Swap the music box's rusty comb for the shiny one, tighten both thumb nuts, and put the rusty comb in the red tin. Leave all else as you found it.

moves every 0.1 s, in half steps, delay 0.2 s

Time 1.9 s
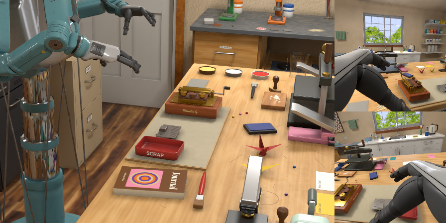C521 R467621659536565567590494457096t515488623i521606624m504606625e371626664 L474624800517559421409540511096t515512623i521394624m504394625e375618837

hold
B504497501
B513490503
B524480505
B534472506
B541467508
B543466509
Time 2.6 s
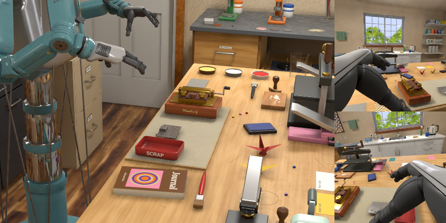C521 R475621650535565567591494458096t515488623i521606624m504606625e379626654 L480624791518559421409540509096t515512623i521394624m504394625e380618827

B540468508
B533473506
B523481504
B511491502
hold
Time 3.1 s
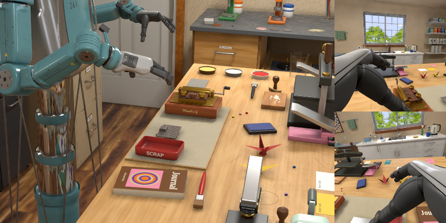C521 R493621631533565568592495461096t515488623i521606624m504606625e396626633 L495624772520559422409540507096t515512623i521394624m504394625e393618806

hold
hold
hold
hold
hold
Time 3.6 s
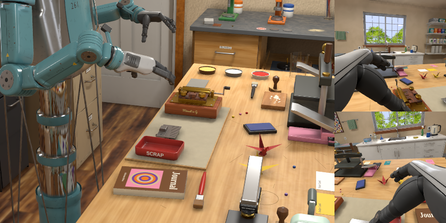C521 R493621631533565568592494461096t515488623i521606624m504606625e396626632 L494624772520559422409540507096t515512623i521394624m504394625e393618805

hold
R500502500 L500502500
R502514499e490506483 L502512499e498508507
R500530500e482516469 L500528500e498520511
R500544500e478526467 L500544500e497532510
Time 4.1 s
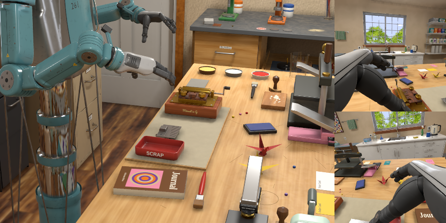C521 R494622631533565568592494461096t515488623i521606624m504606625e396626631 L495625772520559422409540507096t515512623i521394624m504394625e393618806

R500550500e479530471 L500552500e499536506
R500552500e482530476 L500552500e498536504
R500542500e487530479 L500542500e498536504
R500538500e492530479 L500538500e500536503
R500540500e490528475 L500540500e500536503
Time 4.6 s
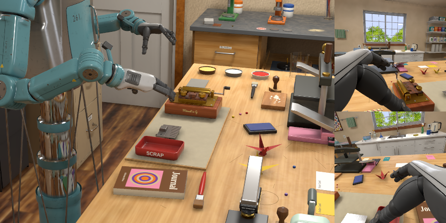C521 R493635631533565568592495461096t515488623i521606624m504606625e390634624 L494637772520559422409540507096t515512623i521394624m504394625e393627807

R500532500e490526473 L500534500e499534506
R500516500e493514470 L500518500e499524508
Re495500479
hold
hold
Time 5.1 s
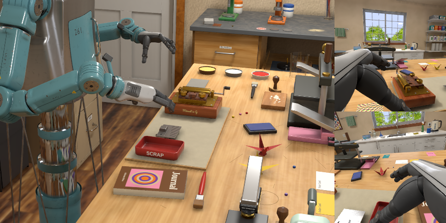C521 R494641631533565568592495461096t515488623i521606624m504606625e388639617 L495644772520559422409540507096t515512623i521394624m504394625e393635809

hold
hold
Rm500498500
Ri498500500m500481499
Ri496500500m500456485
Ri495500500m501445462
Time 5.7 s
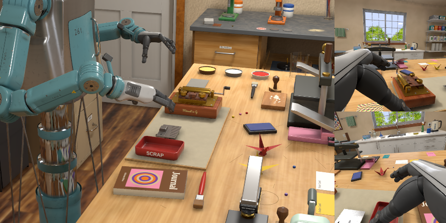C521 R493641631533565568592494461096t515488623i521606624m504600625e388639617 L494644772520559422409540507096t515512623i521394624m504394625e393634808

Rm502459456
Ri498500500m502483469
hold
Rm500499494
Rm500500496
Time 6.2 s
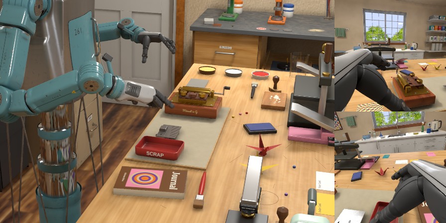C521 R493641631533565568592494461071t515488623i516605624m506544579e388639617 L494644772520559422409540507096t515512623i521394624m504394625e393634808

Rm500500497 Lm500502500
Li498500500m500519499
Li496500500m500544485
Li495500500m501555462
Lm502540457
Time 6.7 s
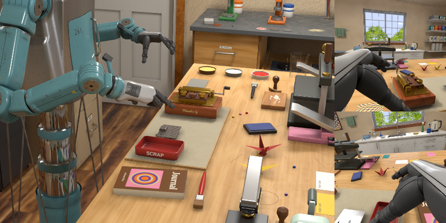C521 R493641631533565568592494461072t515488623i516605624m506544575e388639617 L494644772520559422409540507091t515512623i519395624m504417622e393634808

Li498500500m502517469
Lm501504487
Lm500501493
Li500501500
L508504494500498500500t500494501i500506501m500500497
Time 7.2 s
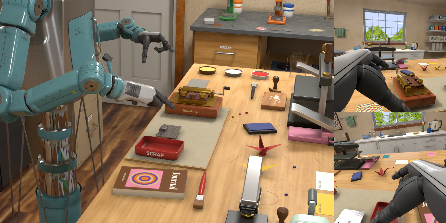C521 R493641631533565568592494461072t515488623i516605624m506544575e388639617 L494644772520559422409540507072t515512623i516395624m506456577e393634808

L524508485503496500500t500489501i500511501
L542516469504492502500t500488501i500514501
L556522454504488502500t500487500i500514500
L559522435507484502500t500488500i500513500e542540459
L552518418510480503500t500487500i500512500e539542442
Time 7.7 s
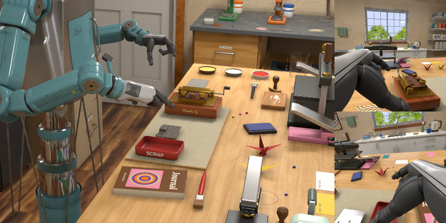C521 R493641631533565568592494461072t515488623i516605624m506544575e388639617 L503647766524561424408539503050t515499624i516411625m506456575e399638807

L538510410508480501500t500487500i500512500e526534434
L520504411507482502500t500489500i500505500e514526428
L507500428507486502500t500491500i500505500e503518436
L501498450506490501500t500497499i500506499m500500499e500510456
L500498473t501481495i502524494m500500497e499504478
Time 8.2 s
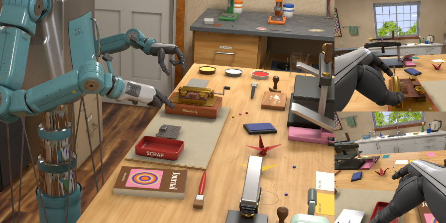C521 R493641631533565568592494461072t515488623i516606624m506544575e388639617 L511650744533566433408537491025t515481624i516425625m506456575e405647790

L497500490500498500500t500499500i499501500m500501500e498500494
Lt501487498i501510498m500500499e498500501
Lt500508502i499489503m500500502
hold
Lm500500501
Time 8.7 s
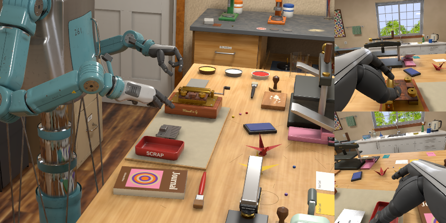C521 R493641631533565568592495461072t515488623i516606624m506544575e388639617 L511650741535567434408537488007t516470623i516437624m506457573e404647787

hold
L501502502
hold
hold
hold
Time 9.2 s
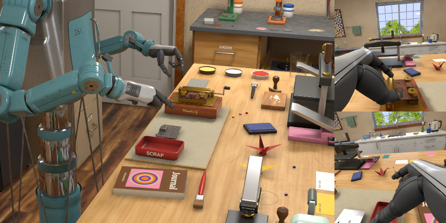C521 R493641631533565568592494461072t515488623i516606624m506544575e388639617 L511650741535567434408537488021t515478624i516429626m506457574e405647787

L499502498504506499500
L500502497508512497500e520496545
L505502494511520495500
L506502491514526495500
L506502491515530494500
L506502491515534494500
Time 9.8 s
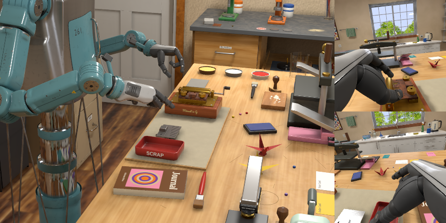C521 R493641631533565568592494461072t515488623i516606624m506544575e388639617 L512651740530570435408540501021t515478624i516429626m506457574e412646799

L507500490517534493500
L507502490517534493500
L506502488517532493500
L506500488517532493500
L506502488517534493500
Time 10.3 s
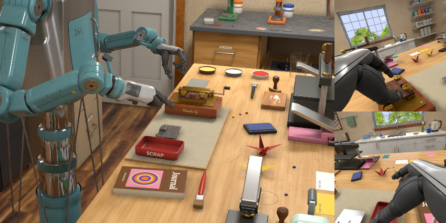C521 R493641631533565568592494461072t515488623i516606624m506544575e388639617 L513652737515578440417543535021t515478624i516429626m506457574e429639816

L507502490518534494500e564470523
L506502488518534494500e558476512
L505502486517534493500e558478508
L506502488517532493500
L505502489517532493500
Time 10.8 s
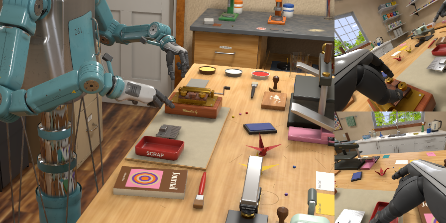C521 R493641631533565568592494461072t515488623i516606624m506544575e388639617 L514653734504587451436540565021t516478624i516429626m506457574e446632822

L503502488517534493500
L505502486517534493500
L505502486517532493500
L505502486518532494500
L505502486518532494500
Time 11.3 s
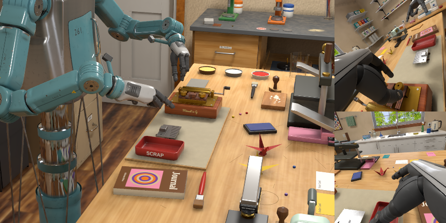C521 R493641631533565568592494461072t515488623i516606624m506544575e388639617 L515654731497594465462531587021t516478624i516429626m506457574e460628818

L505502486517534493500
L503502488517534493500
L503502488517532493500
L503504488517532493500
L503504488518532494500
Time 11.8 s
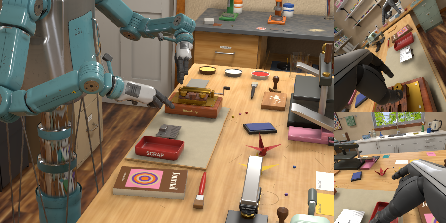C521 R493641631533565568592494461072t515488623i516606624m506544575e388639617 L516654729496598482493517598021t516478624i516429626m506457574e472625810

L503502488517530493500
L502502489515526494500
L501502492512520496500
L502500493508514497500
hold
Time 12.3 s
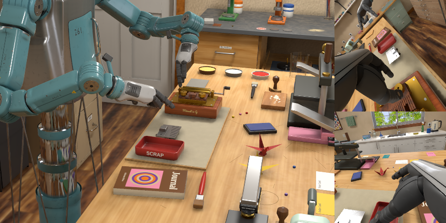C521 R493641631533565568592494461072t515488623i516606624m506544575e388639617 L517655726499600498521502598021t515478624i516429626m506457574e480622802

L500500500
hold
hold
L503512498
L508522497
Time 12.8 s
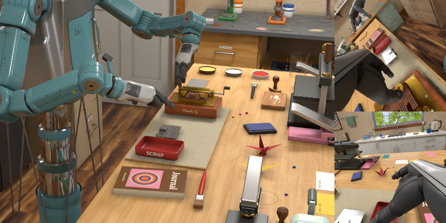C521 R493641631533565568592494461072t515488623i516606624m506544575e388639617 L517655726500600500525500597021t516478624i516429626m506457574e481621801

L508528497
L508530497498498501500
L504528499
L503522500
L500512500
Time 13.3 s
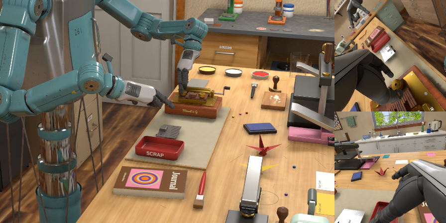C521 R493641631533565568592494461072t515488623i516606624m506544575e388639617 L519662725499600500524501597021t515478624i516429626m506457574e480623799

hold
hold
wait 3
L502498499
hold
hold
